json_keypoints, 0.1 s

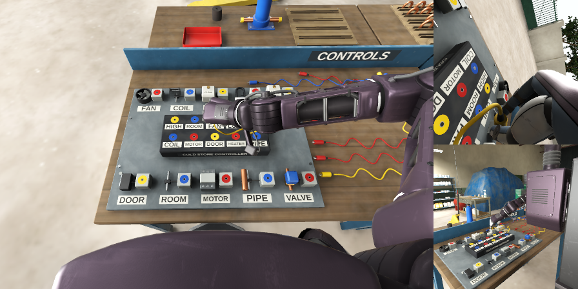R 438 6 149, 51 6 -86, 11 98 14, 5, tips 13 26 104, 13 49 105, 6 38 53, -9 35 47, -18 35 43. Base. Head 0 62. Camera 115 -2 607, 47 0 -88, 0 -100 0
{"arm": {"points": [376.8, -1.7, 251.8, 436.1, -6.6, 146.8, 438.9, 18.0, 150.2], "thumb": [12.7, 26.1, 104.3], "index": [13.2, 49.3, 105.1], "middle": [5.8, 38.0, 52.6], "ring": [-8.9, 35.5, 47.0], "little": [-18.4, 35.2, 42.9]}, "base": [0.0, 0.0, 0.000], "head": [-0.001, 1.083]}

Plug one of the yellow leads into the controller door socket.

{"arm": {"points": [401.9, -4.5, 256.0, 435.3, -3.9, 140.3, 441.4, 14.8, 143.9], "thumb": [13.8, 38.7, 100.2], "index": [15.2, 38.9, 101.3], "middle": [5.7, 38.0, 52.6], "ring": [-9.0, 35.7, 46.7], "little": [-18.0, 34.8, 43.3]}, "head": [0.002, 1.082]}
